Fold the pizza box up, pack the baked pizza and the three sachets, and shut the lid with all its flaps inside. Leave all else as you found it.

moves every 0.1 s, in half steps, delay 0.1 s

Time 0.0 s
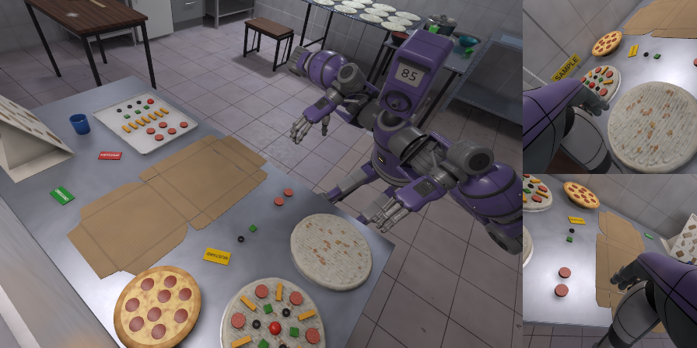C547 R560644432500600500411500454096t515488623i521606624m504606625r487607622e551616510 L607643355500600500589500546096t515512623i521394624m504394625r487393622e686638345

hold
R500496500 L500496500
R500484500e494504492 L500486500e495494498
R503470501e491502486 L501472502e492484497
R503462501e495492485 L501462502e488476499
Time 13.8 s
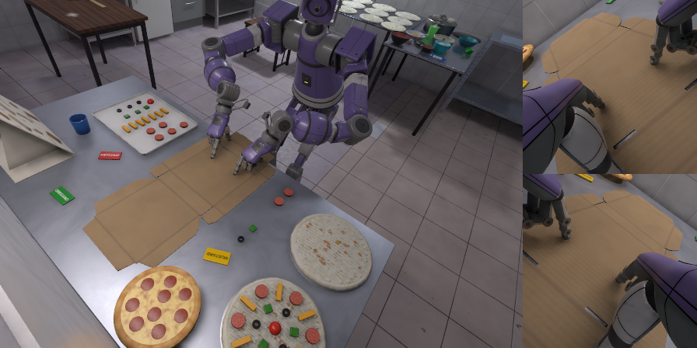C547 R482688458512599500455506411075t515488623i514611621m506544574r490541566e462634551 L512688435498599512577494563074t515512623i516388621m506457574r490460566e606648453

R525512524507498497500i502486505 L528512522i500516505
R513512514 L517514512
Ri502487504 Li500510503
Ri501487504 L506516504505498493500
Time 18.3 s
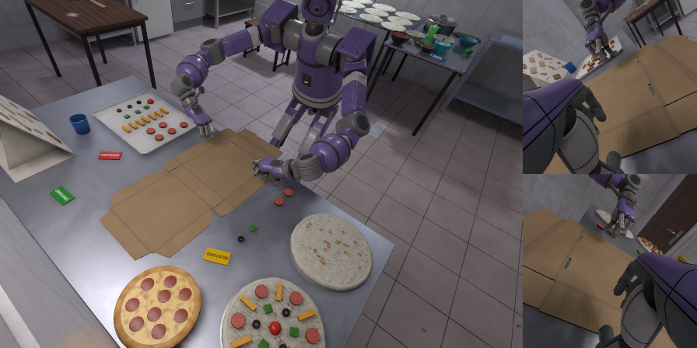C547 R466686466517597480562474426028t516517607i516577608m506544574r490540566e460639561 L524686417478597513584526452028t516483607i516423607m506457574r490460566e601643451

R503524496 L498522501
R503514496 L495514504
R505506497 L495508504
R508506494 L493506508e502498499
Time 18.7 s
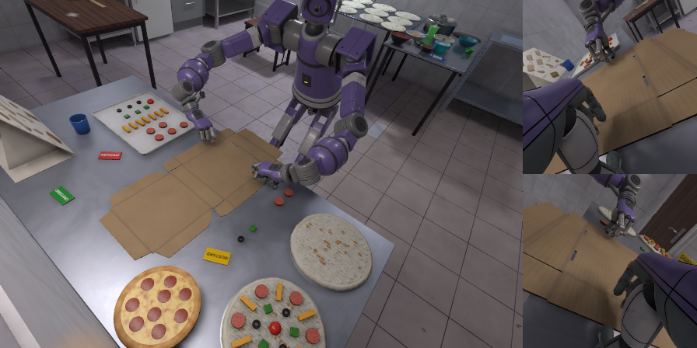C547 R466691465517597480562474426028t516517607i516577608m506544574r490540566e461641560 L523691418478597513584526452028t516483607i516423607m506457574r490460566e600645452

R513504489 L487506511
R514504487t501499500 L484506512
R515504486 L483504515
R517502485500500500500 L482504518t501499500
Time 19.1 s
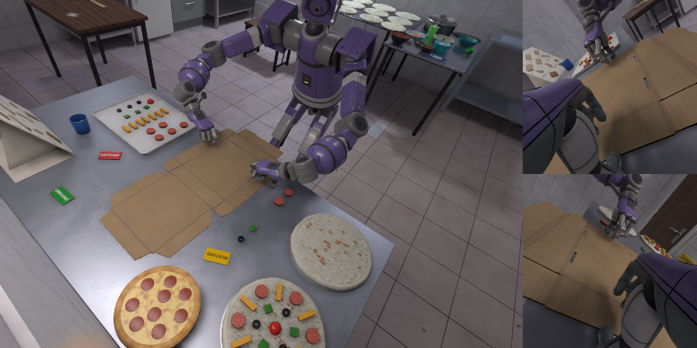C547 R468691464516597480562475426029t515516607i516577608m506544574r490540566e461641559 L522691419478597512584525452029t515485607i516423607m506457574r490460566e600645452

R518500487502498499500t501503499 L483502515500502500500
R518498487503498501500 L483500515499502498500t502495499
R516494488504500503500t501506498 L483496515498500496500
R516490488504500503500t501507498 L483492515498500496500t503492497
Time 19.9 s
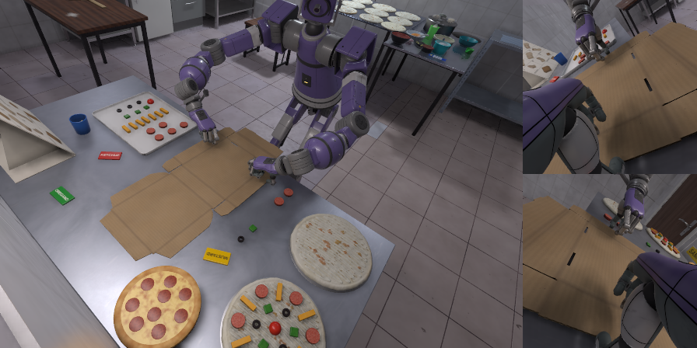C547 R469688463509599489564486425034t515511610i516577608m506544574r490540566e460636556 L521688420487599507586514451033t516489610i516423607m506457574r490460566e600642450

R526482481510500506500t502512493 L475482521495500489500
R530482479510500506500t502512492 L471484523495500489500t501488492
R532488478511500508500t501512492 L470488525495500489500t501488492
R530496479510500506500t501511492 L471496523496502491500t500489492
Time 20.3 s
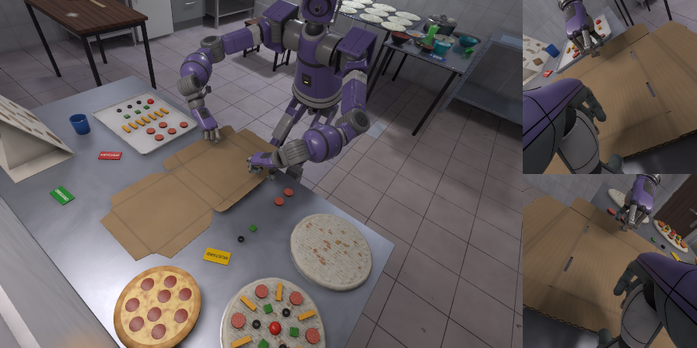C547 R470684462502600497564496424029t516516607i516577608m506544574r490540566e461631551 L519684421497600501587503451029t517484607i516423607m506457574r490460566e597638449

L477508517
R515516489t501502497 Lt499497496
Lt499502499
Rt500496500 Lt498505501
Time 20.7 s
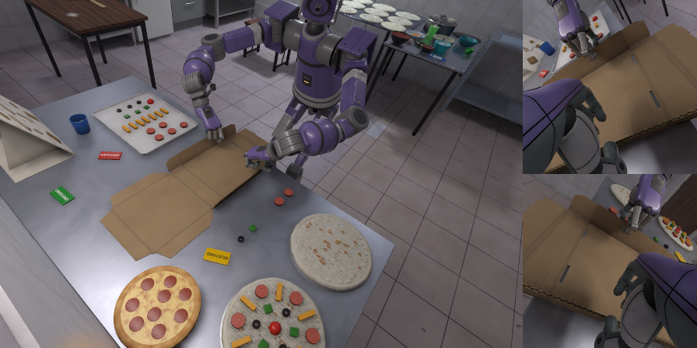C547 R473681460499600500564500423018t516527601i516577608m506544574r490540566e461629549 L517681423500600499587500450018t518473601i516423607m506457574r490460566e596638449

Rt500495501 Lt498507502
Rt500493502 L494520501502500499500t497507502
Rt500492502 Lt497507502
Rt501492502 Lt497506501
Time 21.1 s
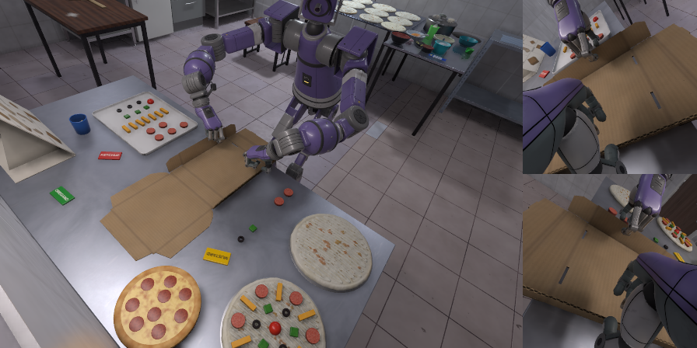C547 R473681460499600500564500423021t516524603i516577608m506544574r490540566e461629549 L517681423500600499587500451024t517479605i516423607m506457574r490460566e596638449

Rt501491502 L491522504t497505500
R505522496t501492501
hold
hold
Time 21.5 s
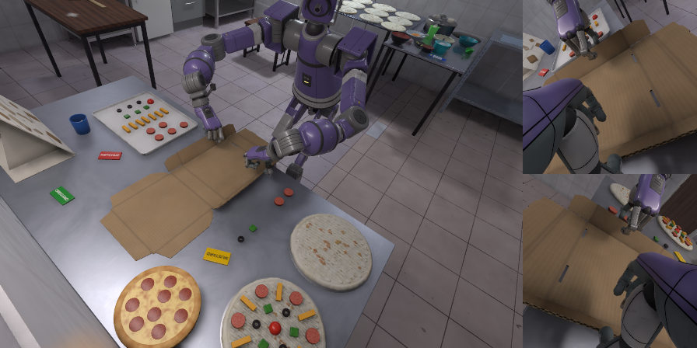C547 R472682460499600500564501423031t515514607i516577608m506544574r490540566e461629549 L517682423501600499587499451031t516487607i516423607m506457574r490460566e596638449

R501518502495498494500t502499500i500502502 L503520496506500508500t498499499i499498502
R492522511488498488500t501494508i499508510e492518526 L516524488511500513500t498504508i499492510
R485524516487498486500t501488515i499513517 L521526483511500515500t497510515i499487517
R482518518488500488500t499486515i500513514 L519516484510500515500t495514515i500487514
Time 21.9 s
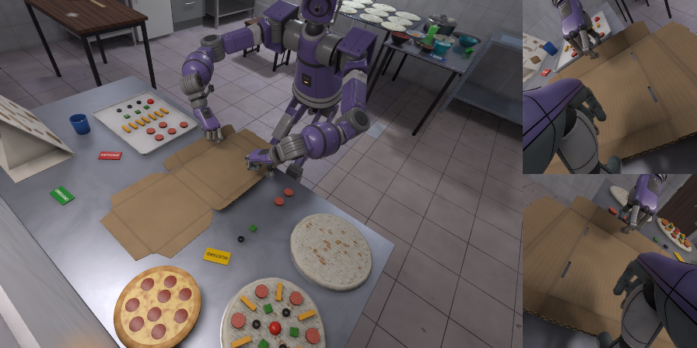C547 R471684461502600497565496424038t515509610i516580612m506544574r490540566e461631552 L519684422497600502587504451035t514489609i515420612m506457574r490460566e598640450

R479508517t499485507i500515506 L521508483505500511500t499516508i500485506
R483500515t501489501i500512501 L518500487t503513501i500488500
R487482511503500501500t501493498i500510498 L513480489498500496500i500490498
R495466504505504502500t500497499 L505464493497498493500t503505499
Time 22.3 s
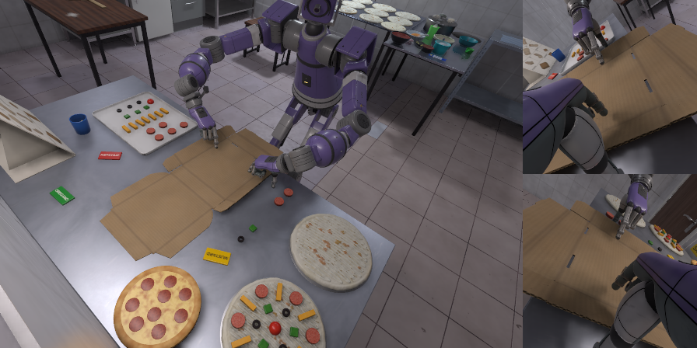C547 R467686464508599491564488424067t515491624i515601625m506544574r490540566e459634556 L523686419489599506586512451064t513507624i515399625m506457574r490460566e601641450

R507468488507522497500 L498470492503486496500
R519488475509544487500 L495486489509470500500e518494496
R525496468507554483500 L493496486510464502500
R526496470507556481500e495486504 L492494484511464504500
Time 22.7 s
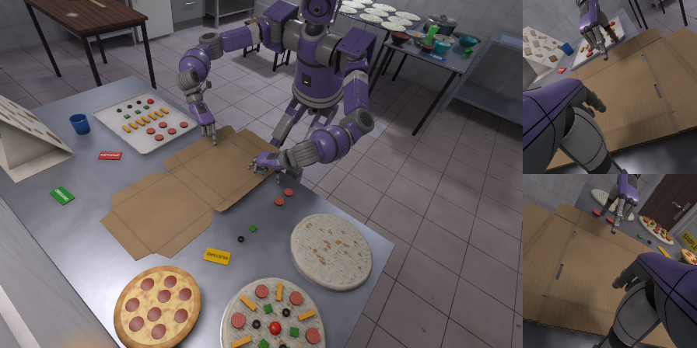C547 R469681463510599495550490414070t515488623i515601625m506544574r490540566e458631557 L523681417491599507592511462071t515512623i515395623m506457574r490460566e603639449

R524498471507558481500 L491496486511464504500
R524498471507556481500 L491496486511464504500
R526498470508556480500 L491496486511464504500
R526496470508558480500 L492496484511462504500
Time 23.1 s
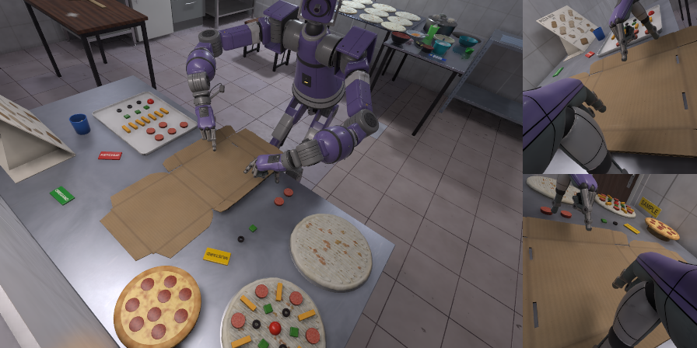C547 R475680455523597493504492400070t515488623i515601625m506544574r490540566e458627556 L521679413485598512598516493071t515512623i515395623m506457574r490460566e608640449

R526498470507556481500 L493496486511464504500
R527504469507554481500 L491496486511464504500
R536532463506550484500 L491494486511462504500
R543562460505540487500 L493500486511464504500
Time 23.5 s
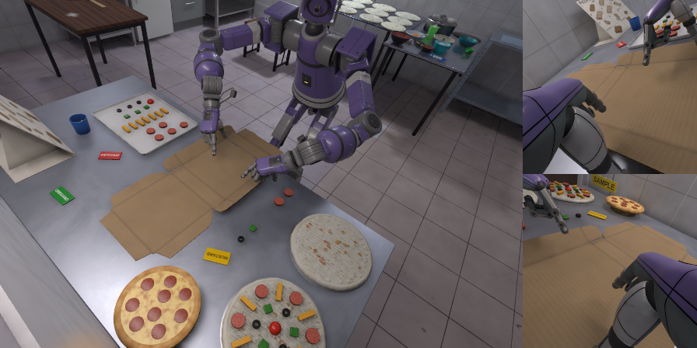C547 R480679449531594488468499405070t515488623i515601625m506544574r490540566e459627552 L519678410480597515597517517071t515512623i515395623m506457574r490460566e611641450

R529562473503522492500e526530466 L496526487508470503500
R511546490 L498546487505476502500
R501530502 L499534494503486501500
Ri499505498 L498516496
